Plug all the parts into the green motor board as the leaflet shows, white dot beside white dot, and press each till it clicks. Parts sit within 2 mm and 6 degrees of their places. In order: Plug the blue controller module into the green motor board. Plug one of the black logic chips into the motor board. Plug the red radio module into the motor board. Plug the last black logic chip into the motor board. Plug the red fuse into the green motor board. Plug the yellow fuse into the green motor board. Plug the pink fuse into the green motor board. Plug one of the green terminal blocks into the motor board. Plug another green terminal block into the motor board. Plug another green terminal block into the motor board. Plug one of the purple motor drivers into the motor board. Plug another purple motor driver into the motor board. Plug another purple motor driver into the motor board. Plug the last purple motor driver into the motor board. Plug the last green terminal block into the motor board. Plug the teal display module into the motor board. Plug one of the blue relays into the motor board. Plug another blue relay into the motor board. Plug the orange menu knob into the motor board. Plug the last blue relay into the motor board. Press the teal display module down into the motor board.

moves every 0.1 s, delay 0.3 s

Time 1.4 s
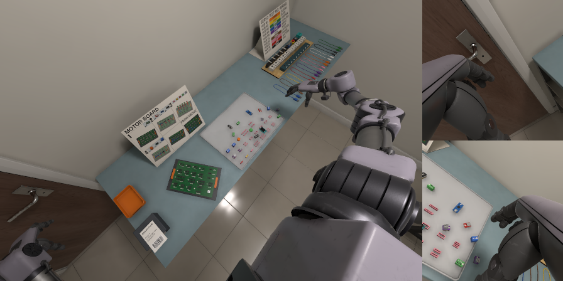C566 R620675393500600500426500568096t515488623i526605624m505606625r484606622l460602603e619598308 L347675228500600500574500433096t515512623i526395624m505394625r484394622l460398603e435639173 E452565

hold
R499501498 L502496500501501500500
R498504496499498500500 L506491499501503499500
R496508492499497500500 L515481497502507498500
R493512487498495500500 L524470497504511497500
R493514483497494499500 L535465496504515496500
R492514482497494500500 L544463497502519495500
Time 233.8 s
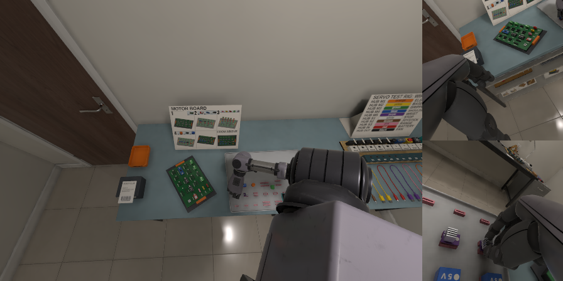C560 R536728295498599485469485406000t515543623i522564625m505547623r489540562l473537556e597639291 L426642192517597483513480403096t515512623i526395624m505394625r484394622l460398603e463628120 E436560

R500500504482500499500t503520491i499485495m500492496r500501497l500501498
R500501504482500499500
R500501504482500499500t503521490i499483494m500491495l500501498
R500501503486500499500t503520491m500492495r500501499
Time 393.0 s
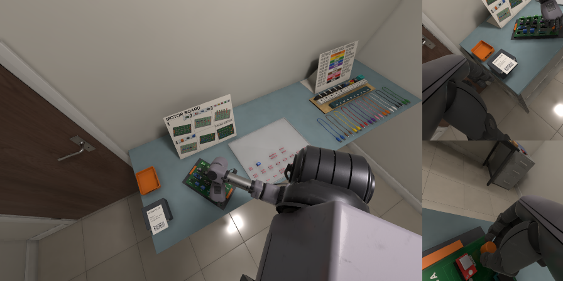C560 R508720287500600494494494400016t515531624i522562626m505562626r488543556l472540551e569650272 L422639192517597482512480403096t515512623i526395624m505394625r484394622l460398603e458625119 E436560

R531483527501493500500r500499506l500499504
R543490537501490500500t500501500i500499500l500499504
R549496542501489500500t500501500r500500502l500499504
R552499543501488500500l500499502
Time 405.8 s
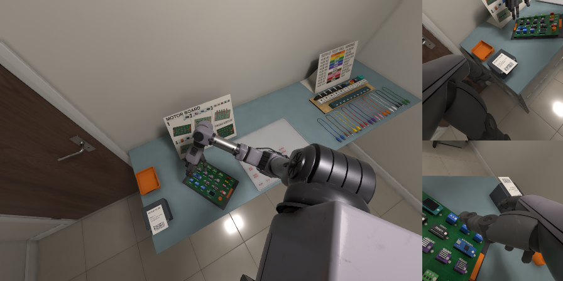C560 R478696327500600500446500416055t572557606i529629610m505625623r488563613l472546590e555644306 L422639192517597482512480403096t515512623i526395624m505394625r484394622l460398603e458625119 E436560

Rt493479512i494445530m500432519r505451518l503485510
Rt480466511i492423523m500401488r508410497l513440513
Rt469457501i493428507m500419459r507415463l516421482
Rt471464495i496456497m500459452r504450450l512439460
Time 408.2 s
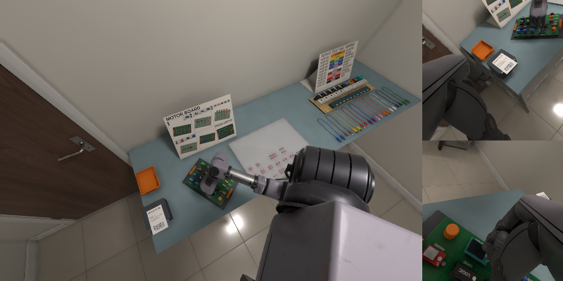C560 R496715295500600500446500416000t521544580i520548625m505543574r489540566l473538560e572649276 L422639192517597482512480403096t515512623i526395624m505394625r484394622l460398603e458625119 E436560

R500511501
R500509500
R501509500
R500509500
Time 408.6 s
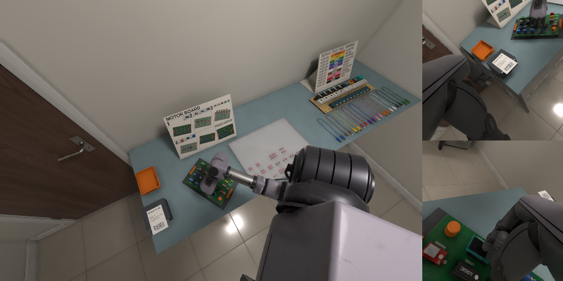C560 R496718295500600500446500416000t521544580i520548625m505543574r489540566l473538560e571649276 L422639192517597482512480403096t515512623i526395624m505394625r484394622l460398603e458625119 E436560

R501507500500500500500i500499500
R501506501i500499500
R501502502
R501497502i500504501
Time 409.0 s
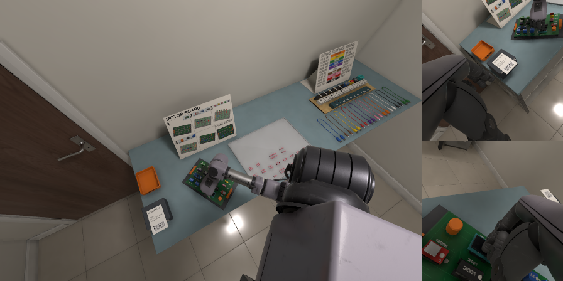C560 R495720295500600499446500416000t521544580i520545624m505543574r489540566l473538560e570649276 L422640192517597482512480403096t515512623i526395624m505394625r484394622l460398603e458625119 E436560

R501489501
R501482500
R501487500i500502501
hold
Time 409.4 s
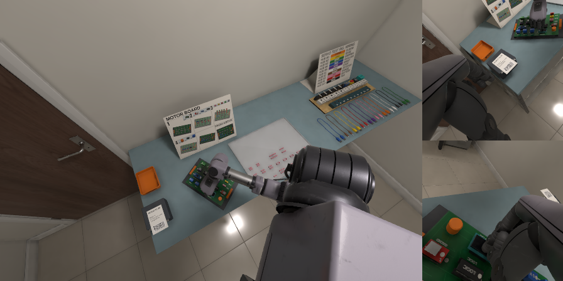C560 R496720295500600500446500416000t521544580i520545624m505543574r489540566l473538560e570649276 L422640192517597482512480403096t515512623i526395624m505394625r484394622l460398603e458625119 E436560

hold
R499500500
hold
hold
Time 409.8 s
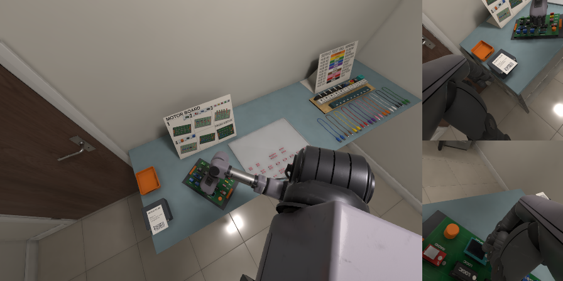C560 R496715295500600500446500416000t521544580i520547625m505543574r489540566l473538560e572649276 L422639192517597482512480403096t515512623i526395624m505394625r484394622l460398603e458625119 E436560

R497489506
R493478514
R487474525
R484476533
R480478539
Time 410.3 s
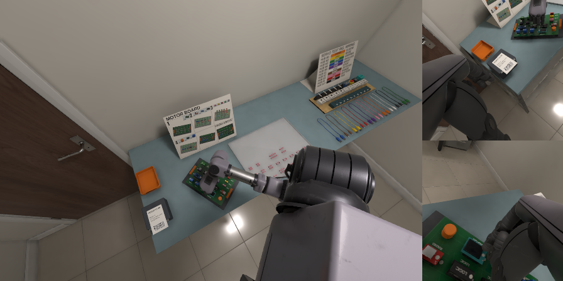C560 R495712297500600500446500416000t521544580i520547625m505543574r489540566l473538560e572649277 L422639191517597482512480403096t515512623i526395624m505394625r484394622l460398603e458625119 E436560

R478480543
R479483541
R482487536
R486491527
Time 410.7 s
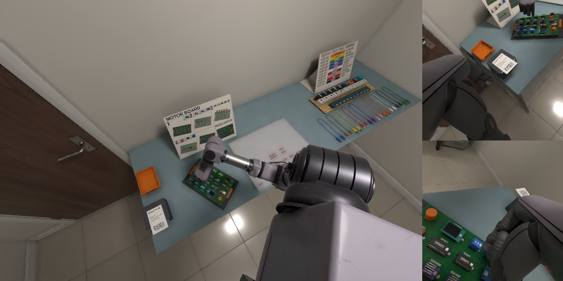C560 R488702311500600500446500416000t521544580i520547625m505543574r489540566l473538560e569647292 L422639192517597483512480403096t515512623i526395624m505394625r484394622l460398603e458625119 E436560

R490495518
R495498509
hold
hold
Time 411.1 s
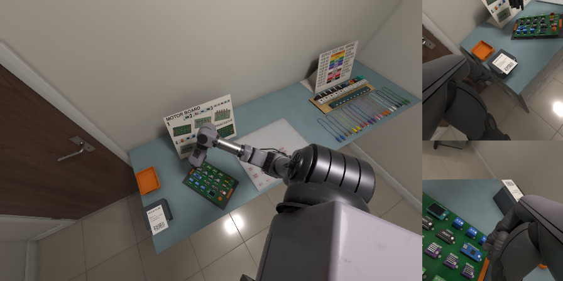C560 R481697325500600500446500416000t521544580i520547625m505543574r489540566l473538560e560644305 L422639192517597482512480403096t515512623i526395624m505394625r484394622l460398603e458625119 E436560

hold
Rt500500502i500503501m500500501
Rt499499515i501517504m500501511r500499505l500499501
Rt497483537i503536504m500512532r500501524l501498514
Rt495455541i504547500m500539546r499527550l499510538
Rt496448527i504543496m500559538r496554550l492543547
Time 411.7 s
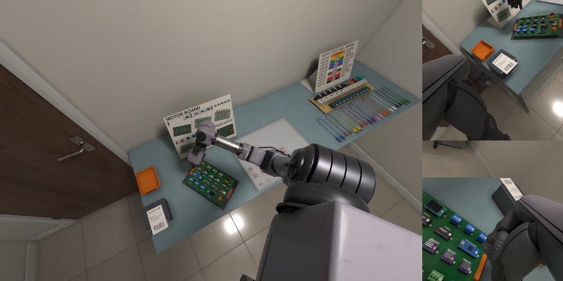C560 R480696327500600500446500416000t521544580i520547625m505543574r489540566l473538560e558644306 L422639192517597482512480403096t515512623i526395624m505394625r484394622l460398603e458625119 E436560

Rt497460508m500544520r495563529l487563529
Rt499481498i502515496m500525502r496543506l490550507
Rt499493498m500511499r498519498l495523495
Rt500497499r499507499l498510496
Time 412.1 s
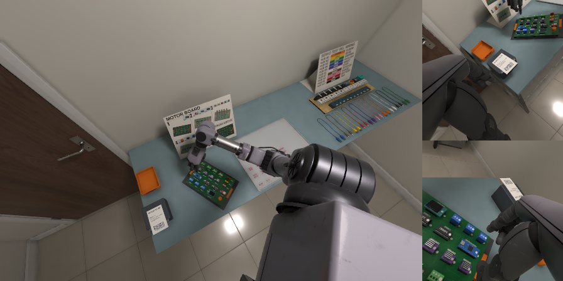C560 R480696327500600500446500416061t516508625i524590628m505577622r488562616l472547599e558644306 L422639192517597482512480403096t515512623i526395624m505394625r484394622l460398603e458625119 E436560

Rl499505498
Rr500501500
Rl500502499
hold
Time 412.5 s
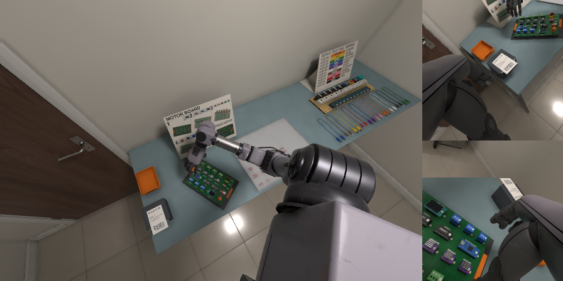C560 R480696327500600500446500416096t515489623i526603625m505604625r484604622l462596606e558644306 L422639192517597482512480403096t515512623i526395624m505394625r484394622l460398603e458625119 E436560

hold
hold
hold
hold
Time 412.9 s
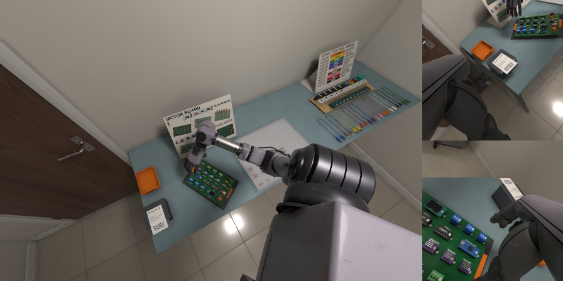C560 R480696327500600500446500416096t515488623i526603625m505606625r484606622l460602603e558644306 L422639192517597482512480403096t515512623i526395624m505394625r484394622l460398603e458625119 E436560

hold
hold
hold
hold
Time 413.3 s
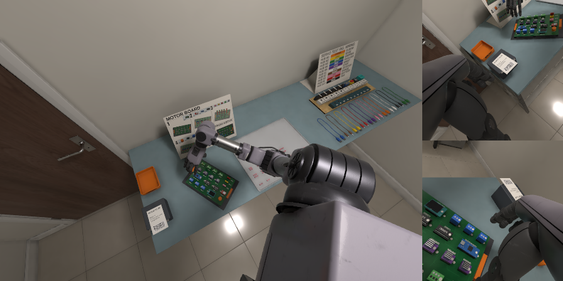C560 R480696327500600500446500416096t515488623i526603625m505606625r484606622l460602603e558644306 L422639192517597482512480403096t515512623i526395624m505394625r484394622l460398603e458625119 E436560

done
